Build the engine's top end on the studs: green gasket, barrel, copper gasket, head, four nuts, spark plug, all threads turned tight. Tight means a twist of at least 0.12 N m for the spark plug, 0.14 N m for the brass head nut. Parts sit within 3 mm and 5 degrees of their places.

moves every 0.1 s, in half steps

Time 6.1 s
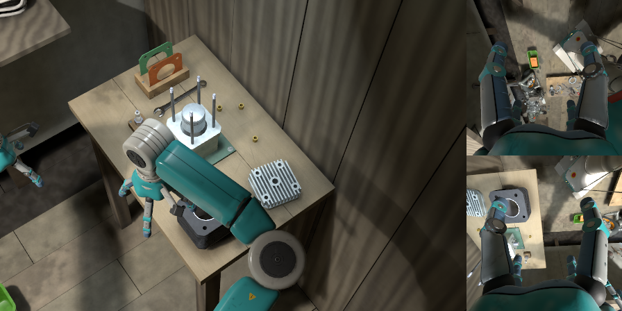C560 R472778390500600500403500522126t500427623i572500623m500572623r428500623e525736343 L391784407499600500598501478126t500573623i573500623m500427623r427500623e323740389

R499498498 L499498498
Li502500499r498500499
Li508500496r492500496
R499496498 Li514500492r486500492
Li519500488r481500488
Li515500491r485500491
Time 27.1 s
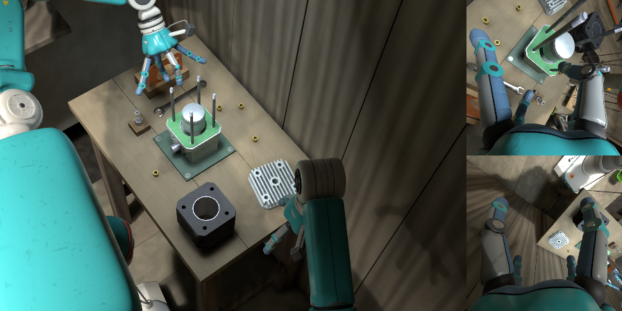C560 R541765367500600500455500590126t500427623i572500623m500572623r428500623e541739301 L473798483532578447546438437060t500537623i591500613m500464623r409500613e388738497

L501392489511500509500
L506398473514500510500
L513420443516500510500e516472497
L521448416516500510500e532478500
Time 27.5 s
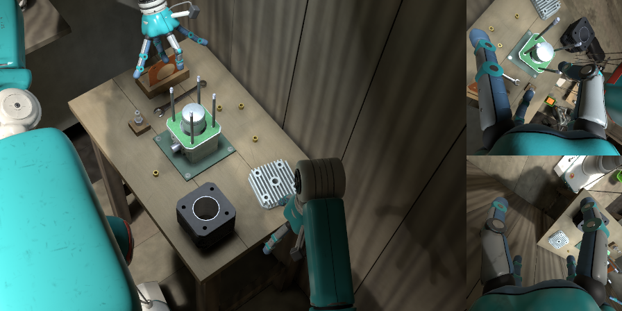C560 R541765367500600500455500590126t500427623i572500623m500572623r428500623e541739301 L475778477527586456550448431060t500537623i591500613m500464623r409500613e389731496

L525474400514500510500
L527490395511498509500
L527496393511498507500
L527498393513500506500
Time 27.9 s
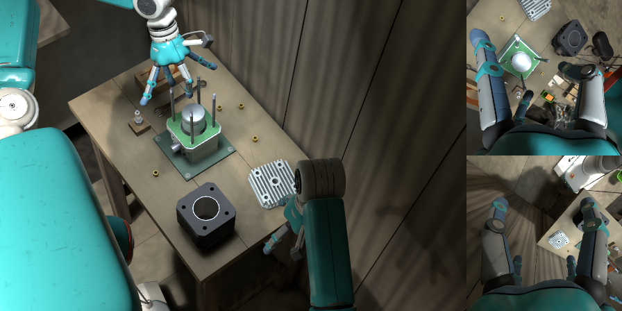C560 R541765367500600500455500590126t500427623i572500623m500572623r428500623e541739301 L481775456521591465554459426060t500537623i591500613m500464623r409500613e401730496

L527498393513500508500
L527498393511498509500e605486481
L527496393511498509500e610482471
L527498393513498508500e613478460
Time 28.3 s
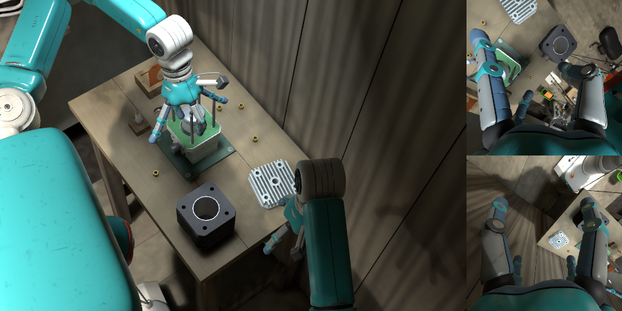C560 R541765367500600500455500590126t500427623i572500623m500572623r428500623e541739301 L487775433515595474556470423060t500537623i591500613m500464623r409500613e423727492

L527504393513500508500
L526514397513500508500
L522538411513498508500
L517566429516498510500
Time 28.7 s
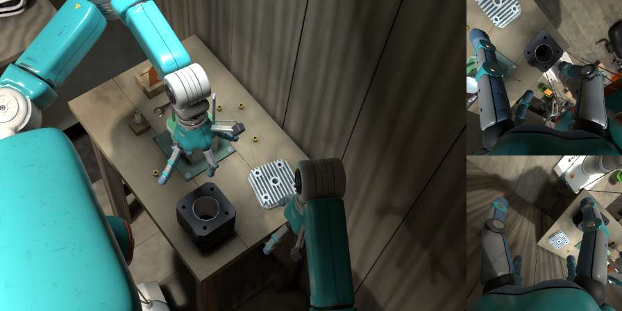C560 R541765367500600500455500590126t500427623i572500623m500572623r428500623e541739301 L493779411509598484558482421060t500537623i591500613m500464623r409500613e448725479

L509588457516498510500
L505598482513500508500
L501600496513500506500
L499594498512500505500e531544478
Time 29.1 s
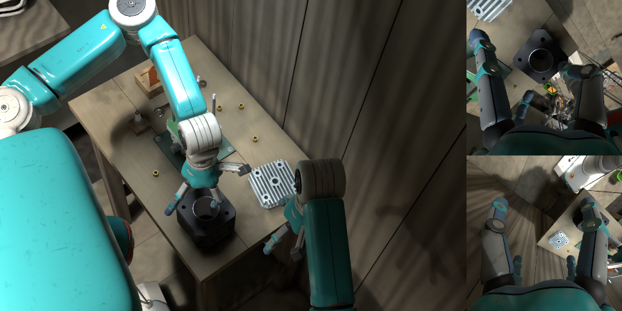C560 R541765367500600500455500590126t500427623i572500623m500572623r428500623e541739301 L494800406502600495560495420060t500537623i591500613m500464623r409500613e460733471

L499574498508500504500e523534480
L499548498505500503500
L498522501
hold
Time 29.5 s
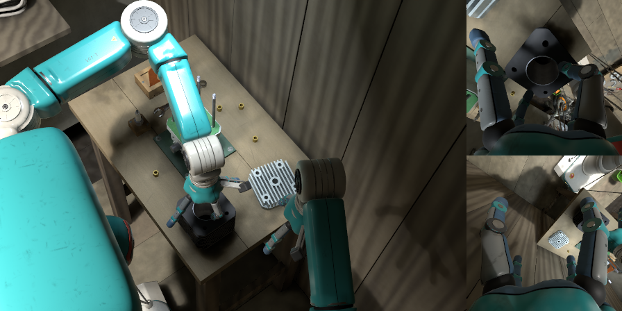C560 R541765367500600500455500590126t500427623i572500623m500572623r428500623e541739301 L495812406500600500560500420060t500537623i591500613m500464623r409500613e463739468

L497498499
hold
Li505500496r495500496
Lt500505502i502500499m500494502r498500499
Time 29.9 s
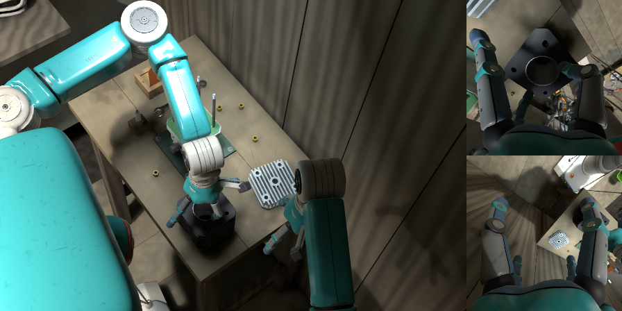C560 R541765367500600500455500590126t500427623i572500623m500572623r428500623e541739301 L494812406500600500560500420060t500537623i592500612m500464623r408500612e463739468

Lt500517503i494500504m500483503r506500504
Lt500526502i484500510m500472501r516500510
Lt500529498i481500510m500470498r519500510
Lt500520497i486500507r514500507
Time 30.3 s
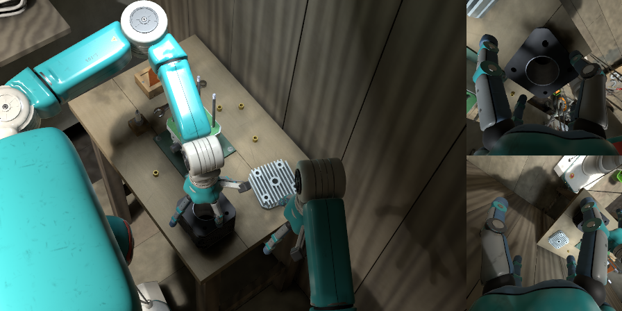C560 R541765367500600500455500590126t500427623i572500623m500572623r428500623e541739301 L494812406500600500560500420109t500562626i581500619m500439626r419500619e463739468

Lt500511498
Lt500505499
Lt500501500
L498500501
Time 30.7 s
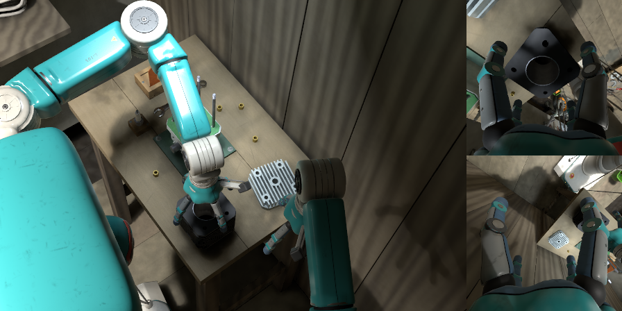C560 R541765367500600500455500590126t500427623i572500623m500572623r428500623e541739301 L494812406500600500560500420126t500573623i573500623m500428623r427500623e463739468

L501510502m500499500
L503522503502500499500t500496500i494500501m500504500r506500501
L503530501t500495500
L503532501t500492499i491500500m500508499r509500500
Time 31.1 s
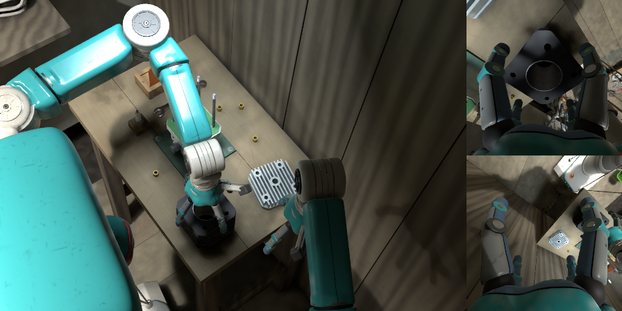C560 R541765367500600500455500590126t500427623i572500623m500572623r428500623e541739301 L495817406500600501560500420125t500569624i569500624m500431624r431500624e464742467

L500532500t500490500i489500500m500511500r511500500
L497526499t500490500i489500500m500511500r511500500
L499514498t500492500i489500500m500512500r511500500
Lt500499500i499500500m500501500r501500500
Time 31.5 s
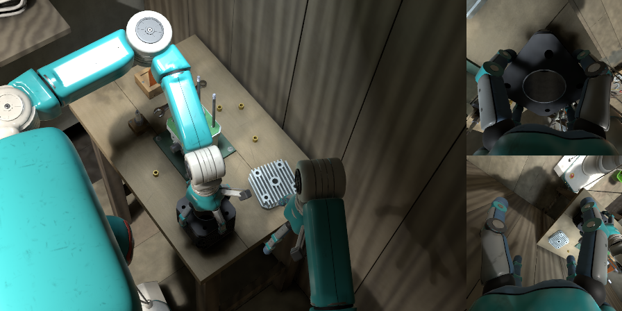C560 R541765367500600500455500590126t500427623i572500623m500572623r428500623e541739301 L495823406500600501560500420105t500560623i559500623m500441623r441500623e465745467

Lt500491502i479500501m500520501r520500501
Lt500476501i458500495m500541495r541500495
Lt500464498i444500487m500555487r555500487
hold
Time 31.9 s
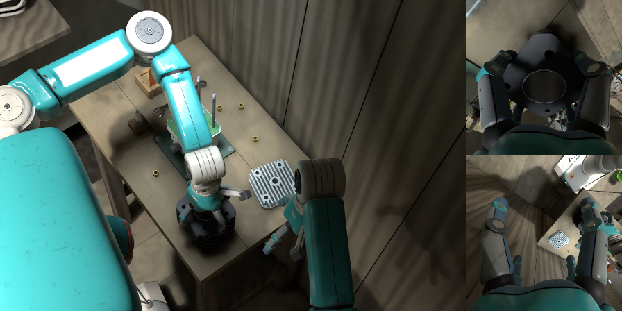C560 R541765367500600500455500590126t500427623i572500623m500572623r428500623e541739301 L495823406500600501560500420102t500558624i558500623m500443624r443500624e465745467

Lt500465497
hold
L498496501
L498482501499498498500
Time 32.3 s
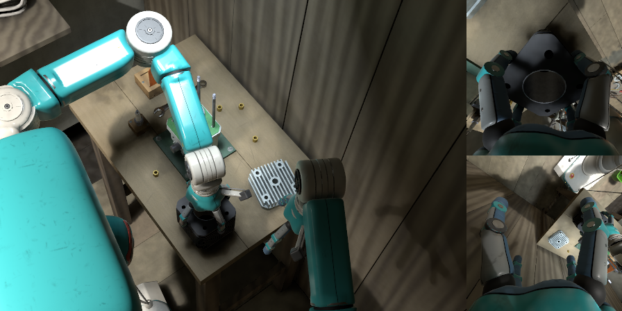C560 R541765367500600500455500590126t500427623i572500623m500572623r428500623e541739301 L495823406500600501560500420102t500558624i558500623m500443624r443500624e464745467

L499462503499496498500
L497432509499484498500
L495408516500470500500
L491388526500460500500
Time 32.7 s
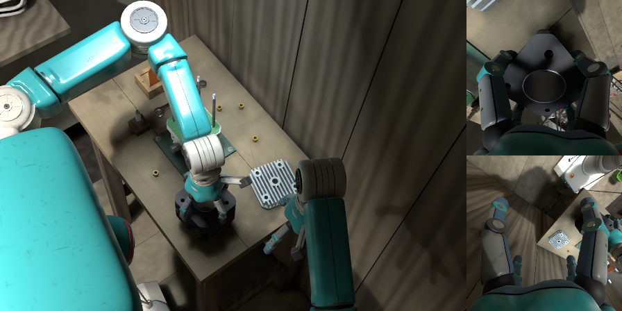C560 R541765367500600500455500590126t500427623i572500623m500572623r428500623e541739301 L495813409500600500569500428102t500558624i558500624m500443624r443500624e462739470

L491382530500454500500
L491386532500450500500e461434521
L489392531500450500500e459438517
L489392531500450500500e457440516
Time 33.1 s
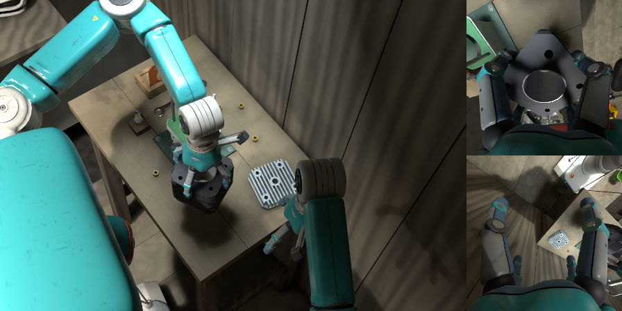C560 R541765367500600500455500590126t500427623i572500623m500572623r428500623e541739301 L493790416500600500590500457101t500558624i558500624m500443624r443500624e453726475

L491392532500452500500e457442511
L491392532500452500500e458444507
L489392533500450500500e458448505
L488394535500448500500e457452503
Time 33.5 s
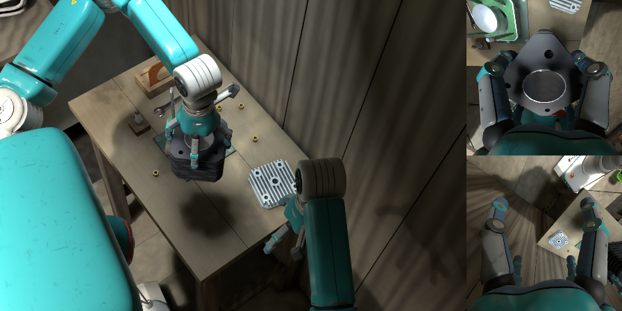C560 R541765367500600500455500590126t500427623i572500623m500572623r428500623e541739301 L492769423500600500600500493101t500558624i558500624m500443624r443500624e444714477

L488402542500448500500e456460506
L484428562501444502500e448472515
L479456580501442502500e439488526
L478486589501446502500e439502532
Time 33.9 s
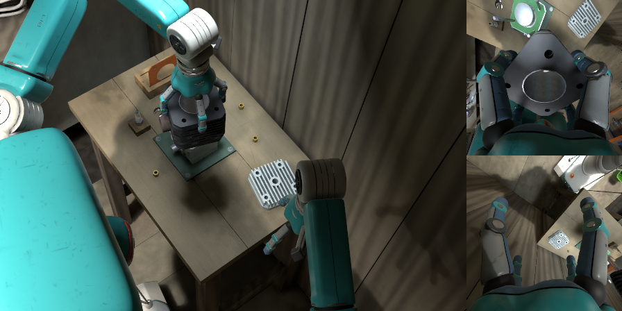C560 R541765367500600500455500590126t500427623i572500623m500572623r428500623e541739301 L489756437499600500594501535101t500558624i558500624m500443624r443500624e432709481

L478504583502454499500e445510530
L482508562502466499500e459510522
L487502540500478500500e473508513
L493494517500490500500e487502504
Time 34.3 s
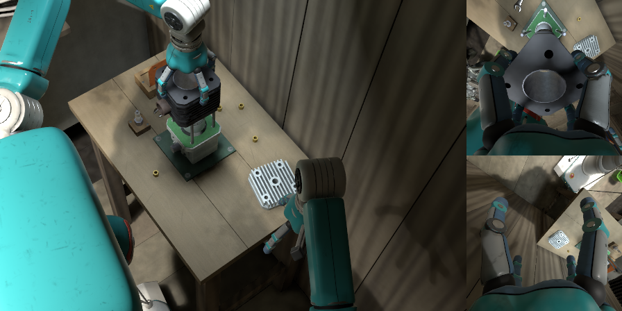C560 R541765367500600500455500590126t500427623i572500623m500572623r428500623e541739301 L485759451499600500581501559101t500558624i558500624m500443624r443500624e423711486

L497490503e497498499
Le501496497
hold
hold
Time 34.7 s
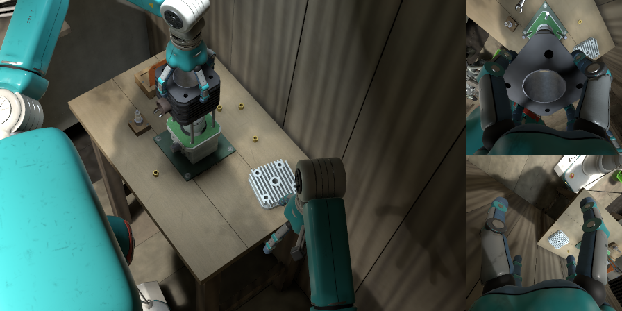C560 R541765367500600500455500590126t500427623i572500623m500572623r428500623e541739301 L485759452499600500580501560101t500558624i558500624m500443624r443500624e422711486

hold
hold
L496488495
hold
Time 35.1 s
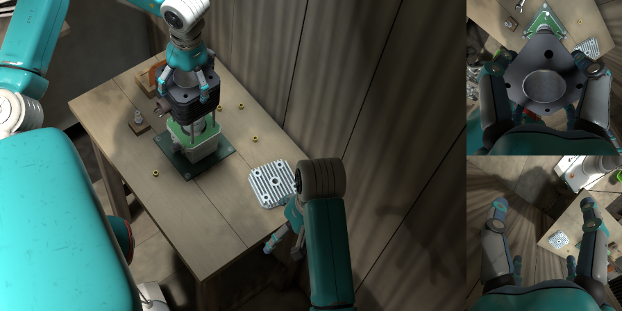C560 R541765367500600500455500590126t500427623i572500623m500572623r428500623e541739301 L485759452499600500580501560101t500558624i558500624m500443624r443500624e422711486

Lt500466497i445501486m501553486r554501486
hold
hold
L499492511
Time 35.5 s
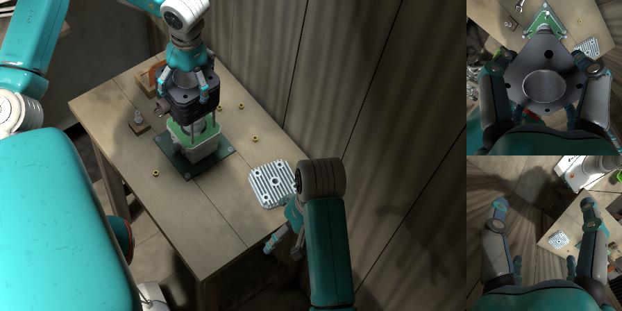C560 R541765367500600500455500590126t500427623i572500623m500572623r428500623e541739301 L485759452499600500580501560101t500558624i558500624m500443624r443500624e422711486

L502496525
L505500536i445501486m501553486r554501486
L506500538i445501486m501553486r554501486
L505502534i445501486m501553486r554501486
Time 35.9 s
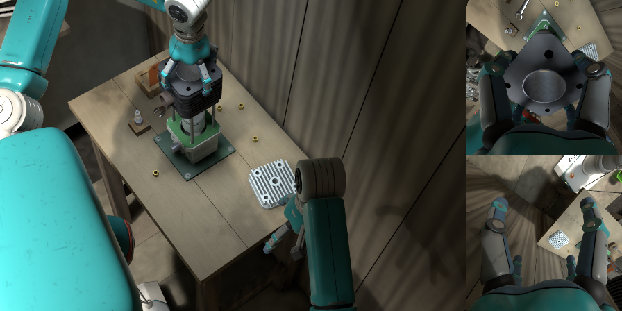C560 R541765367500600500455500590126t500427623i572500623m500572623r428500623e541739301 L486762459499600500580501560101t500558624i558500624m500443624r443500624e421714488

L502504527i445501486m501553486r554501486
L500506515i445501486m501553486r554501486
L497506503i445501486m501553486r554501486
L497500497i445501486m501553486r554501486
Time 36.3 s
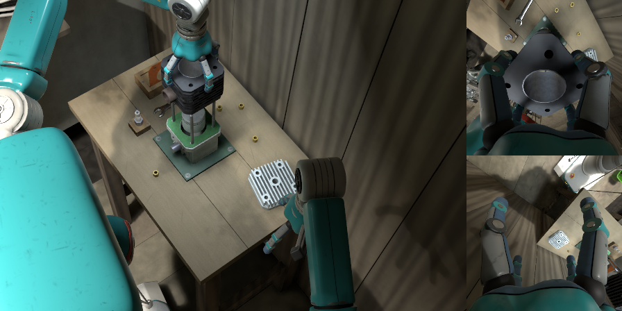C560 R541765367500600500455500590126t500427623i572500623m500572623r428500623e541739301 L487766463499600500580501560101t500558624i558500624m500443624r443500624e420716489

Li445501486m501553486r554501486
Li445501486m501553486r554502486
Li445502486m501553486r554502486
Li445502486m501553486r554502486
L497490497i445502486m501553486r554502486
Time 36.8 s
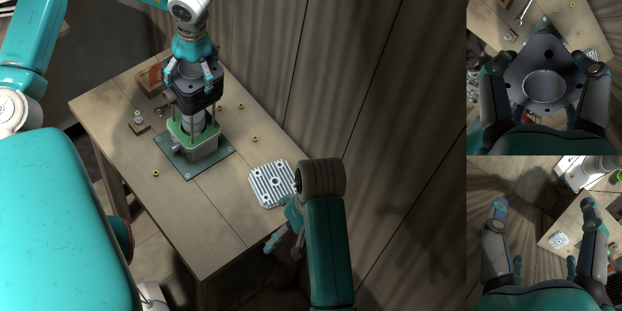C560 R541765367500600500455500590126t500427623i572500623m500572623r428500623e541739301 L487766463499600500580501560101t500558624i558500624m500443624r443500624e420716489

L497496497i445502486m501553486r554502486
L497498499i445502486m501553486r554502486
L497498499i445502486m501553486r554502486
L497496497i445502486m502553486r554502486
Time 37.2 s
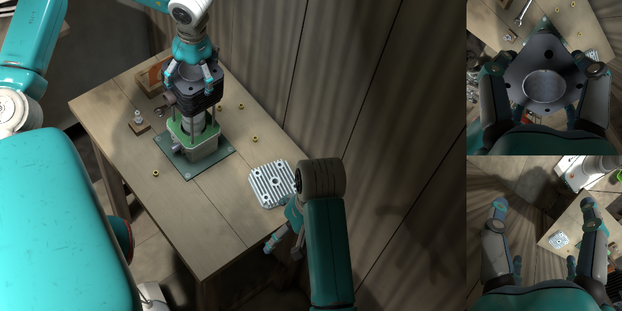C560 R541765367500600500455500590126t500427623i572500623m500572623r428500623e541739301 L487768463499600500580501560101t500558624i558500624m500443624r443500624e420717490

L497496497i445502486m502553486r554502486
Li445502486m502553486r554502486
Li445502486m502553486r554502486
L497488497i445502486m502553486r554502486
Li445502486m502553486r554502486
L497490497i445502486m502553486r554502486
